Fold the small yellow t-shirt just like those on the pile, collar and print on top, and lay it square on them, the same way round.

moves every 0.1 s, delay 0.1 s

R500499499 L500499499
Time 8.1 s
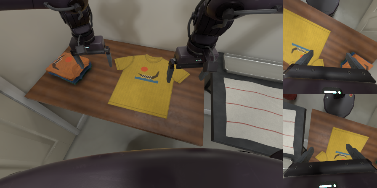C558 R540593321500600500400500493110e603512283 L453603348500600500400500493110e410513289

B500501497
B502504491
B503508481
L499500499 B505512471
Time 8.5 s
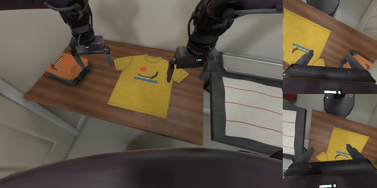C558 R540593322500600500400500493110e603512283 L453603348500600500400500493110e410513289

R498500499 B507516463
B509520455
B510522447
B511525440
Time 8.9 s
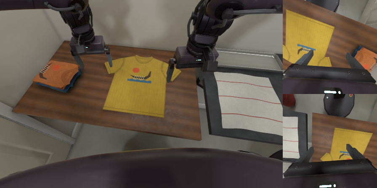C558 R540593322500600500400500493110e603512283 L453603348500600500400500493110e411513289

B512527434
B513529429
B514531425
B515532423
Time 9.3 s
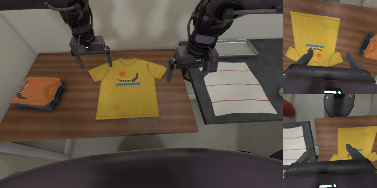C558 R540593322500600500400500493110e603512283 L453603348500600500400500493110e410513289

B516533421
B516533420
B516533420
B515532422
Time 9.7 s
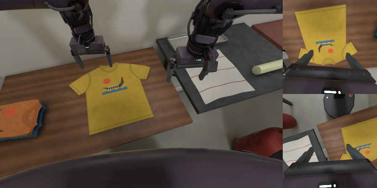C558 R540593322500600500400500493110e603512283 L453603348500600500400500493110e411513289

B514531425
B514529429
B513527434
B511525440
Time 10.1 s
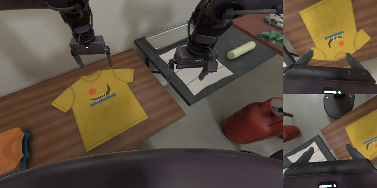C558 R540593322500600500400500493110e603512283 L453603348500600500400500493110e411513289

B510522447
B508519454
B507516462
B505512471
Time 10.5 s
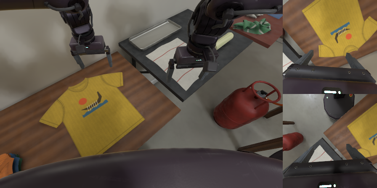C558 R540593321500600500400500493110e603512283 L453603348500600500400500493110e411513289

B503508480
B501504490
hold
hold
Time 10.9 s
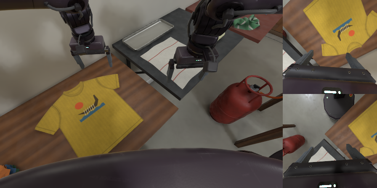C558 R540593321500600500400500493110e603512283 L453603348500600500400500493110e411513289

hold
hold
R499500499 L499500499500501500500
R497500498e495494500 L498500500500502500500
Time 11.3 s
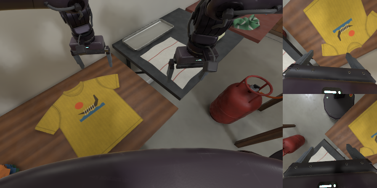C558 R540593321500600500400500493110e603512283 L453603348500600500400500494110e410513289

R496500497500499500500e493492500 L497499501500504500500
R494500497500498500495e493493501 L497499501500507500495
R492502497500497500500 L496500502501509500500
R491503496500497500492 L494501504501510500492
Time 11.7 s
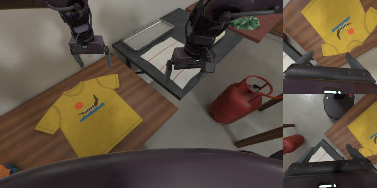C558 R538594321500600500400500491110e600509283 L452603349500600500400500504110e411513289

R488503496501496500500 L492502505500513500500
R486504495501496500500 L492503505500515500495
R485505494500496500495 L492503505500516500500
R485505494500495500491 L491503506500517500496
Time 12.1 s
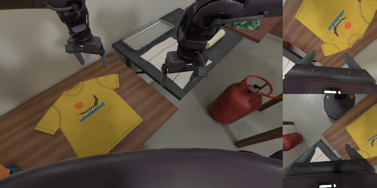C558 R532596319500600500401500485097e597509286 L448604352500600500403500525097e411513289

R485506494500495500500 L491504506500518500500
R485507494500495500496 L491505505500518500496e502506505
R485507494500495500500 L492505505500518500500e501508505
R485508494500495500496 L491506505500517500496e501508505
